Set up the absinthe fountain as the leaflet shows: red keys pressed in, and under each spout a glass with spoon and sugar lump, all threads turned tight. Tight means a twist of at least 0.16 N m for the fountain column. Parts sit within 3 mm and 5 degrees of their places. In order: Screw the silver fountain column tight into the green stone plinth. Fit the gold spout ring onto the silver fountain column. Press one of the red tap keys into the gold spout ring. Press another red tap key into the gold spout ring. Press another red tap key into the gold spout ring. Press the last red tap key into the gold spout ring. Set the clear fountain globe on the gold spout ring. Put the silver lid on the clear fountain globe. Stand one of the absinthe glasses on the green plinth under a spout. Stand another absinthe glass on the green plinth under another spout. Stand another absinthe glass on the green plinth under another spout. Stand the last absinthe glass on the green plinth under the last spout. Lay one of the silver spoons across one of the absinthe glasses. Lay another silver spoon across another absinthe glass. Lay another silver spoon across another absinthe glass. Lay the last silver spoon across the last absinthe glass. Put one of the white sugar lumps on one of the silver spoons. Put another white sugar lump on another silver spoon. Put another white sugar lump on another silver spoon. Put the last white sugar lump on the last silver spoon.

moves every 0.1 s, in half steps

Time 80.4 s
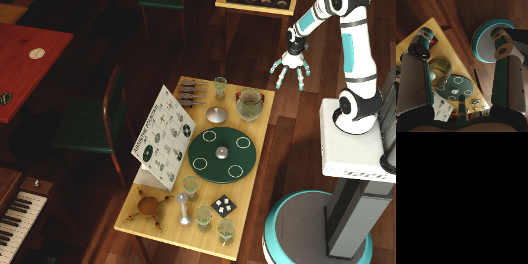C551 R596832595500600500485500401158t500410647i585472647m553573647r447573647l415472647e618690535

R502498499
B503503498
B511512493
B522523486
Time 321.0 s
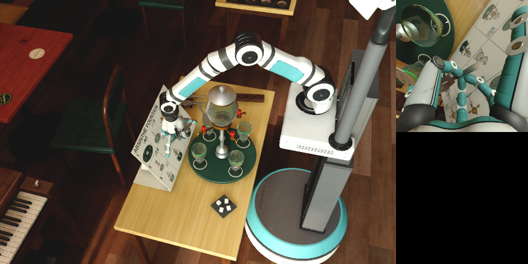C551 R459860527504600505421500561007t500489633i610464631m507510633r493509633l391465632e537734528

R512520403498554501500
R526522425498548501500
R538522451498538501500
R541520481498522501500
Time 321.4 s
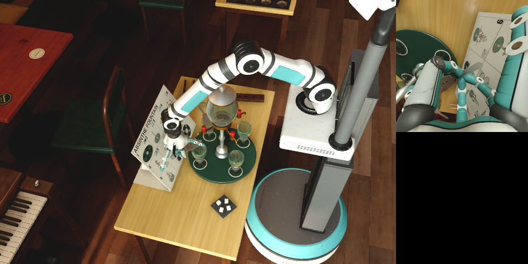C551 R463865510505600503445500584007t500489633i610464631m507510633r493509633l391465632e537735521

R537516502500510500500
R523508507
R511500504
hold
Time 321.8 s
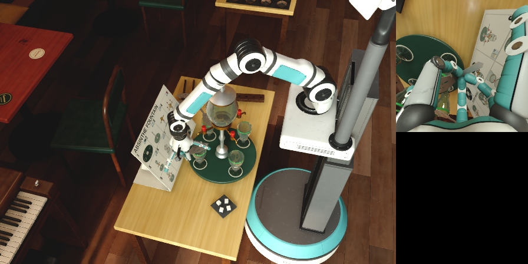C551 R469868510505600503452500587007t500489633i610464631m507510633r493509633l391465632e538733520

hold
hold
hold
R501498502
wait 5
R502496503
hold
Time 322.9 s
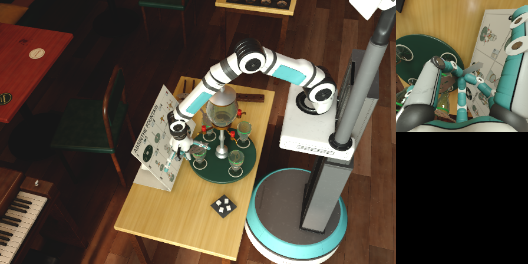C551 R469868510505600503451500587007t500489633i610464631m507510633r493509633l391465632e538734521

hold
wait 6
R506502505500498500500
R509508508500496500500
R508510507
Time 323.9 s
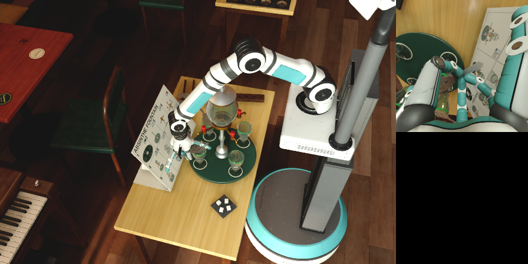C551 R470869511505600503450500587007t500489633i610464631m507510633r493509633l391465632e538734521

R504510502
hold
hold
hold
R502500503t500502499i501500499m500499499r501499499l499500499
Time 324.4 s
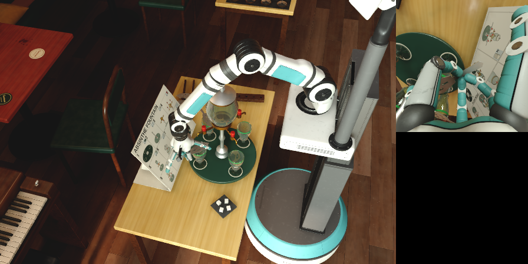C551 R470870511505600503450500587007t500489633i610464631m507510634r493509633l391465632e537734521

Rt500500499i501500500m499500500r500499500l501500500
Rt500499500i500500501m500501500r500501500l500500501
R503498500i499500501m501501500r499501500
Rt500498500i499500500
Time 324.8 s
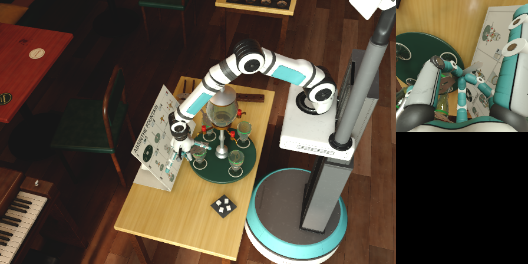C551 R470871511505600503450500587008t500488633i611464631m508511634r493509633l390465632e537735521

Rt500498500i501500498m501502500r499502500l500500499
Rt500495500i501500498m503504500r497504500l498499498
Rt500492500i505499496m505506499r495507500l496499497
Rt500492500i506498494m505506499r495507500
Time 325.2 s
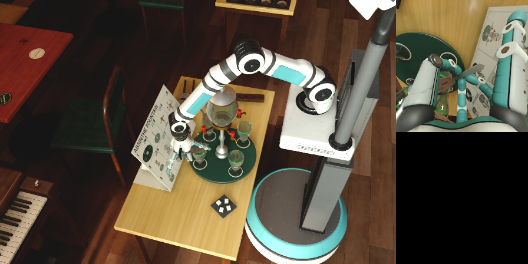C551 R470870511505600503450500587017t500483633i607465634m510514633r491513633l391465633e537735521

Rm503504499l496499496
Ri504499496l498499498
Ri504499496
hold
hold
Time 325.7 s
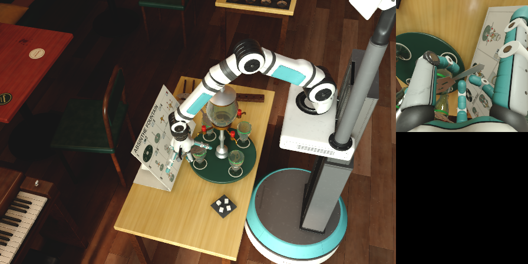C551 R470870511505600503450500587028t500478633i610465632m513518632r487518633l387464629e537735521

R495480496
R485464494498498501500
R472464493498492501500
R464476499500482503500
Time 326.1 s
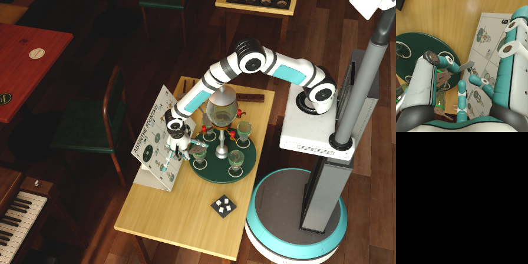C551 R465865510504600503446500584028t500478633i610465632m513518632r487518633l387464629e538733521

R463486511501470504500
R468488527501458504500
R480484553500450503500
R491478577497446502500
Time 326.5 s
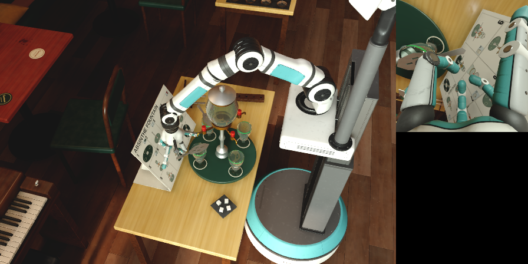C551 R458862518501600503421499562028t500478633i610465632m513518632r487518633l387464629e536735524

R505470596497444500500
R516468611499444498500
R524472617500448497500
R527476618502450499500
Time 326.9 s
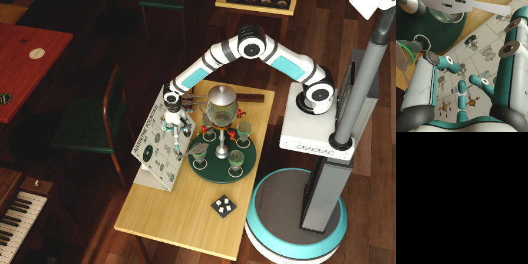C551 R462856542501600503403500525028t500478633i610465632m513518632r487518633l387464629e540729535

R529484618503450500500
R532490619504448499500
R537498618504448499500
R538506617504448502500
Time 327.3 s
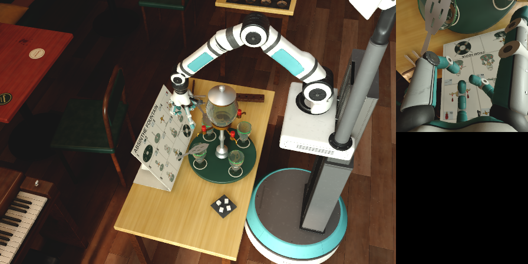C551 R469855568499600505401499486028t500478633i610465632m513518632r487518633l387464629e544726546

R541514614504446502500
R542520611502442503500
R538528607502442503500
R533532603503442500500
